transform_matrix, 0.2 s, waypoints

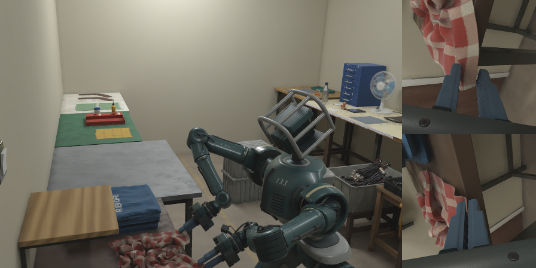R 447 -121 811, 84 1 -55, -55 0 -84, 2. L 432 106 808, 89 -1 -46, -46 1 -89, 21. Base. Camera 811 1197 1639, -30 -91 -29, -95 31 2
right matrix: 0.007 -0.545 0.838 0.447 -1.000 0.004 0.012 -0.121 -0.010 -0.838 -0.545 0.811; gripper: 0.002
left matrix: -0.012 -0.464 0.886 0.432 -1.000 0.011 -0.008 0.106 -0.006 -0.886 -0.464 0.808; gripper: 0.021
base: 0.000 0.000 0.000

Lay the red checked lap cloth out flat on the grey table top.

right matrix: 0.005 -0.546 0.838 0.447 -1.000 0.006 0.010 -0.121 -0.010 -0.838 -0.546 0.811; gripper: 0.000
left matrix: -0.020 -0.464 0.886 0.431 -1.000 0.014 -0.015 0.106 -0.006 -0.886 -0.464 0.807; gripper: 0.017
